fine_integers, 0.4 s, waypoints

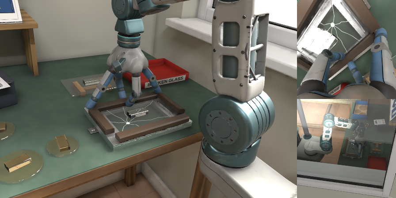R 538 112 832, 0 0 -100, 99 11 0, 17, tips 0 -19 156, 110 0 150, 0 17 156, -110 0 149. Camera -89 386 1203, 77 -43 -47, -45 -89 8
53804,11217,83240,-20990,-23366,-15,1702,0,-1866,15629,10984,0,14971,0,1736,15602,-11005,0,14884

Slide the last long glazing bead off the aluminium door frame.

53982,11255,84111,-20985,-23352,0,198,0,911,13879,10796,0,15059,0,-2013,12739,-10305,0,15284
